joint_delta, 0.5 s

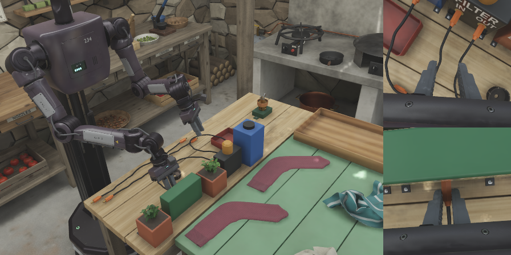R joints 28 -3 -29 63 1 -70 29, 632 -42 56, 38 -1 -93, -2 -100 0, 13. L joints 11 7 0 101 -48 -92 72, 543 232 148, 35 15 -92, 40 -92 0, 30. Torso joints 828. Base. Camera 1421 -708 1014, -59 60 -55, 74 67 -7

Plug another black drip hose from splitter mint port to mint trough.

R498501501506499496499517 L500500499500503498503500 B500500500
